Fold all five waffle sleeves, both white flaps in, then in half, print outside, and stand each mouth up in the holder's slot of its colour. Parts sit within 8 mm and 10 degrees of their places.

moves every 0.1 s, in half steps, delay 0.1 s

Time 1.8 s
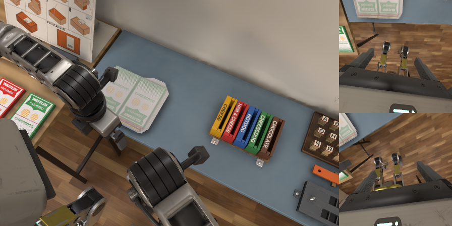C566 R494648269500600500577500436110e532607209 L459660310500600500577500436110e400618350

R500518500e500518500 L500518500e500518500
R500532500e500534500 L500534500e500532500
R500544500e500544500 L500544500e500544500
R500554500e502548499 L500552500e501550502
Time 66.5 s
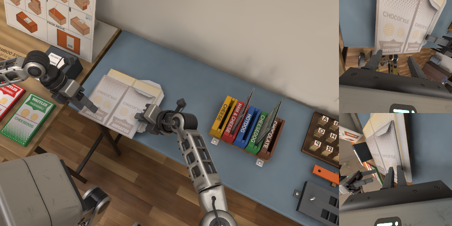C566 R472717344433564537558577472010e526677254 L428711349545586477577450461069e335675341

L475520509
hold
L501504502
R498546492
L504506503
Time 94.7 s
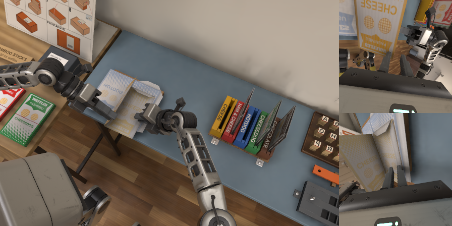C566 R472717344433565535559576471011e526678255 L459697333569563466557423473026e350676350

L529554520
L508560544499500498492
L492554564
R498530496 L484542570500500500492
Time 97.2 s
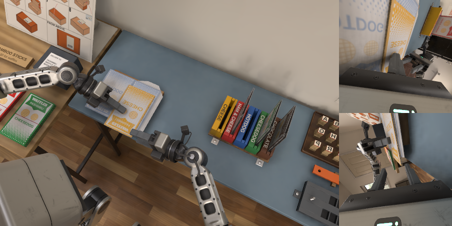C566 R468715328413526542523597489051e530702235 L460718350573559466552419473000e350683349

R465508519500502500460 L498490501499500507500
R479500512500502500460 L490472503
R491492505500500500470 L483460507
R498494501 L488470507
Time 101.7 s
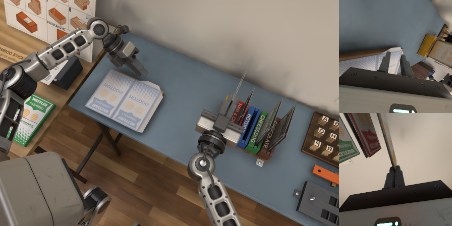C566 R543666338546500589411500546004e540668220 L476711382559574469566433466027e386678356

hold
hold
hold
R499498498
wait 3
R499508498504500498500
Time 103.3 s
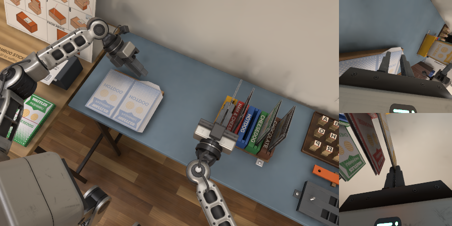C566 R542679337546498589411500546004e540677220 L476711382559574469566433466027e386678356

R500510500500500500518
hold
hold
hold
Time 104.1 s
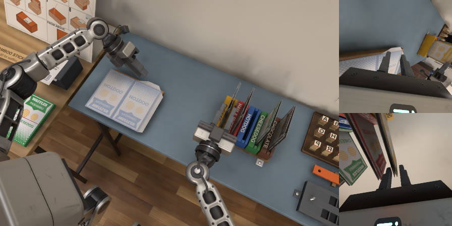C566 R542681337546498589411500546022e540677220 L476711382559574469566433466027e386678356

R497478495
R494456489501498497500
R487440489503492489500
R476438493505484481500
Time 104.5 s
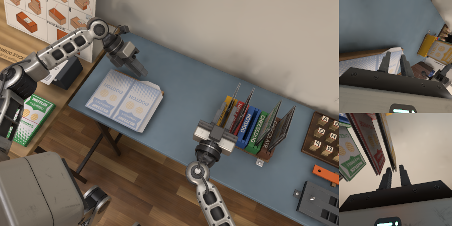C566 R541675335545496589411501545022e540674218 L476711382559574469566433466027e386678356

R453442498506474469500
R432452505503464460500
R417474511499460457500
R410496515496460456503
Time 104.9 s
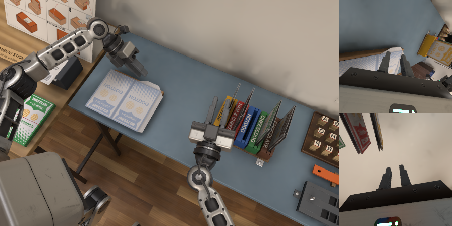C566 R530664336523486596406523525022e540672214 L476711382559574469566433466027e386678356

R408514519495460457500
R407524522493460458500
R409534521493460458500
R410540520493460458500
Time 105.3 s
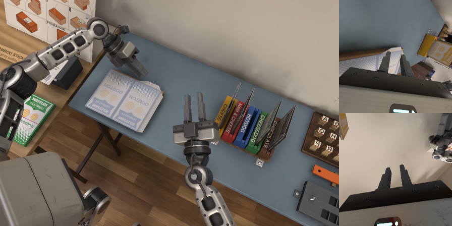C566 R510667340489489599415552496025e540672219 L476711382559574469566433466027e386678356

R413546521493462458500
R417548519495462457500
R423550518496462456500
R428554515496462456500
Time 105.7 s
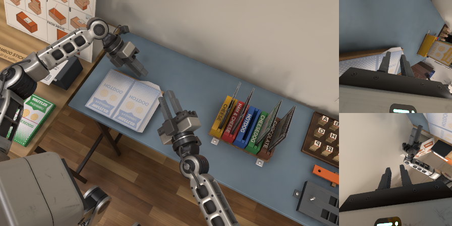C566 R492677344459502591440575472025e538676228 L476711382559574469566433466027e386678356

R433554514495462455500
R436554512495462455500
R442556511496464456500
R448556510498464455500
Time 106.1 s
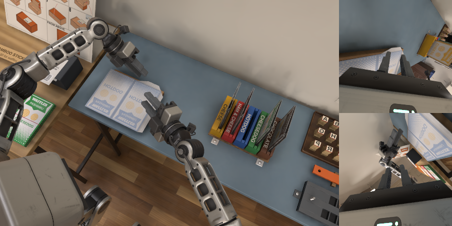C566 R477689348439522576479588458025e535678239 L476711382559574469566433466027e386678356

R454554507498462455500
R459554504496462456500
R468554504495464455500
R474552503495464455500
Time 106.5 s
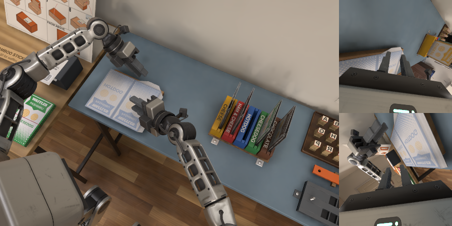C566 R468701349431545557520588456025e529676251 L476711382559574469566433466027e386678356

R481548499494464456500e461470554 L499504503
R487546498493464458500e459470550 L500510504e499496498
R494536497492470465500 L500514504
R498528496493480474500 L501516506
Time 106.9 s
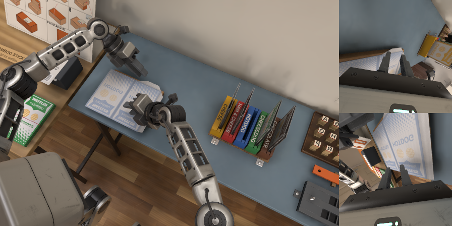C566 R464711349437568537558573463025e521671261 L476712383559574469566433466027e386678356

R501524497497490486500 L503522505
R502524499 L504520507
R501534497 L501514506
R500540496 L500510504
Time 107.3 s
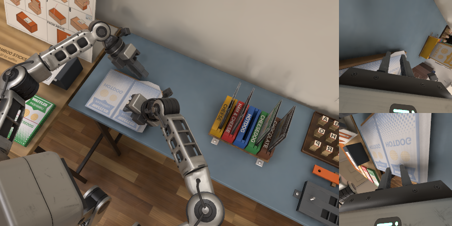C566 R464717349441575531566567466024e519672263 L476716384559574469566433466027e388679356

R499538494 L499506503500498500500
R499536494495500498503 L501506502
R499536494495500498500
hold
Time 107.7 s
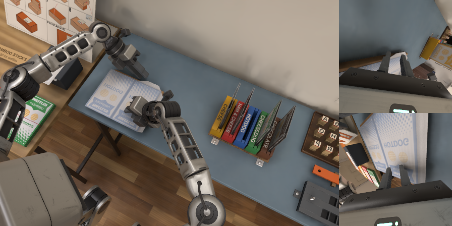C566 R464717349440573532566568467024e520672263 L476717384560574469566433466027e388680356

hold
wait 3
L502502504
hold
hold
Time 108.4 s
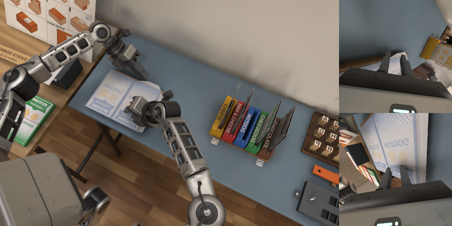C566 R464717349440573533565568467023e520672262 L476717384560574469566433466027e388680356

hold
L512516498
L523528492
L526526490
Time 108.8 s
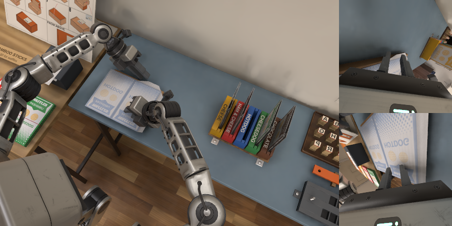C566 R464717349440573533565568467023e520673262 L478720383559574469566433466027e390681355

L521512493
L511500496
L506492499
L508486498
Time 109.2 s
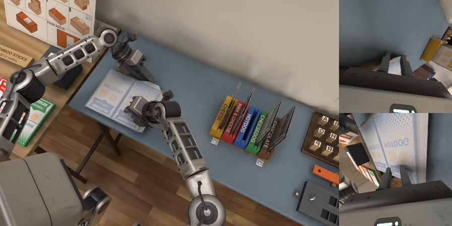C566 R464717349440573533565568467023e520672262 L481720382559574470566433466027e391681355

L512482493
L510482490
L506484485
L503488480
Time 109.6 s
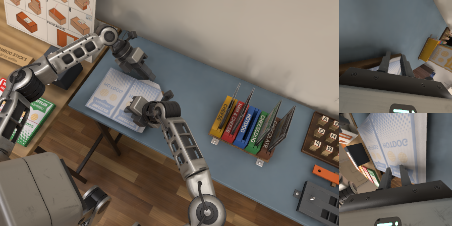C566 R464717349440573533565568467023e520672262 L482716382560575471566434466027e391680355

L503492473
L501498465
L496506472
L494528481
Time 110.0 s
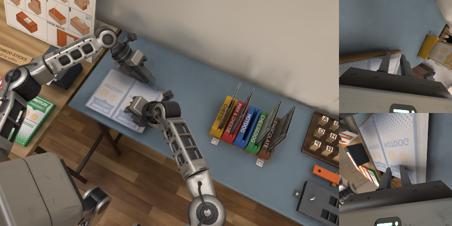C566 R464717349440573533565568467023e520672262 L482715377560574471566433466027e388680356

L496544484
L497548490496502502500
L497554490
L497556490
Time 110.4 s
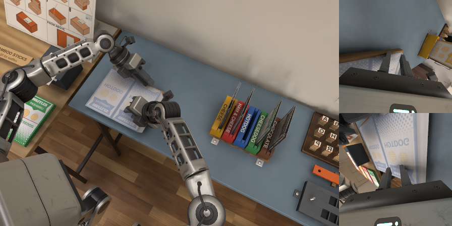C566 R464717349440573533565568467024e520672262 L481717376562573471564431465024e386682356

hold
hold
L500526491e507498501
L503500494e513482502
R498524496 L507488501497504506500
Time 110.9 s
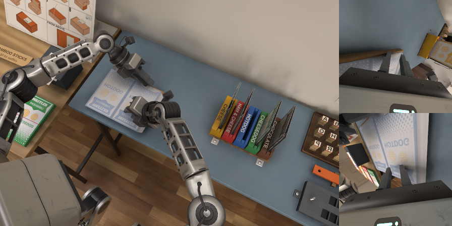C566 R464717349440573533565568467023e520673262 L481716376561574471565432466026e387680356

R499510498 L509482509
R500500500 L511488519
R499490498 L509500520
R495482496 L502512512
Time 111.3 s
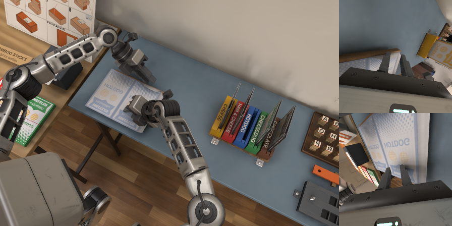C566 R464716349441574531566567466026e519671263 L483714378559574469566433465027e392679355

R493478488 L494516501
R497484479501500502500 L483512486
R503492473502500504500 L475504471
R509496467502500504500 L472500470
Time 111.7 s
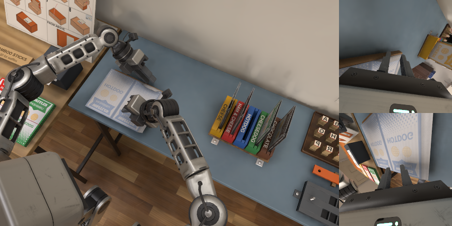C566 R464713345440574531566567466026e522669260 L481716377559574469566433465027e386680356

R512498464502500504500e527496467 L475500475
R514500463503500505500e528500464 L487490489
R515502462501500506500e527502462 L495480496500502500492
R518506463500500504500e526508460 L480482481
